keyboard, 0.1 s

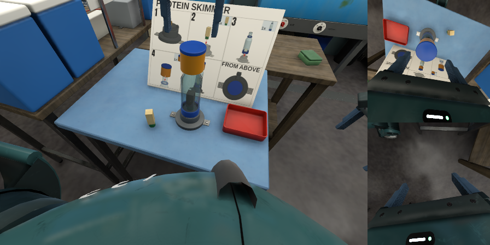R 438 340 200, 0 100 1, 6 -1 100, 110. L 14 125 350, 0 100 0, -97 0 24, 88. Base. Head 14 51. Camera 1169, 0 78 62, 100 0 0

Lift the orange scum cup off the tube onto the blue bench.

L> f1
